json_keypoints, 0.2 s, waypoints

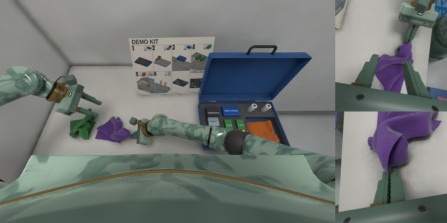R 286 174 18, -2 69 -72, 100 3 0, 2. L 352 292 195, 1 -57 -82, -100 0 0, 45. Base. Head 0 63. Camera 96 0 671, 45 0 -89, 0 -100 0
{"right": {"points": [288.3, 90.7, 104.9, 275.3, 173.5, 18.3, 297.3, 174.1, 18.4]}, "left": {"points": [351.0, 360.3, 293.8, 319.1, 292.1, 195.0, 384.0, 292.3, 195.2]}, "base": [0.0, 0.0, 0.000], "head": [-0.001, 1.100]}

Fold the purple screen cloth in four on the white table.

{"right": {"points": [289.4, 92.3, 120.6, 274.5, 171.9, 31.2, 298.7, 172.8, 31.3]}, "left": {"points": [351.3, 363.5, 293.7, 319.4, 294.3, 195.5, 384.3, 294.6, 195.7]}, "base": [0.0, 0.1, 0.001]}
